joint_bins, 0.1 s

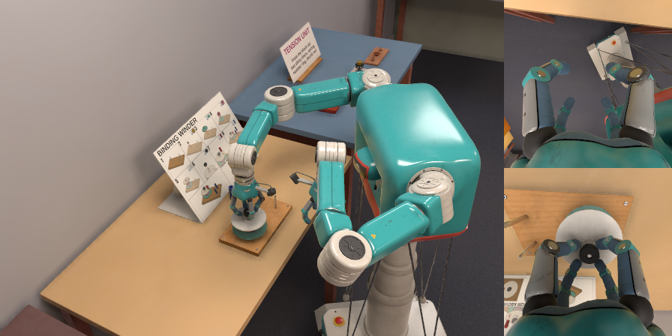R joints 89 18 -72 69 -93 90 -126, 495 3 100, 0 0 -100, 97 25 0, 34, tips 0 -24 123, 24 0 123, 0 24 123, -24 0 124. L joints 83 58 -51 139 -76 98 27, 292 170 209, 8 -3 -100, 30 -95 5, 69, tips 0 41 123, 41 0 123, 0 -41 123, -41 0 123. Torso joints 444. Base. Camera 481 1189 1216, -1 -78 -62, -100 7 -7

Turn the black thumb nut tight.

128 128 128 128 128 128 129 53 128 131 128 125 128 128 128 124 128 131 128 128 128 128 128 128 128 128 128 142 128 128 128 128 128 128 128 128 128 128 128 128 128 128 128 128
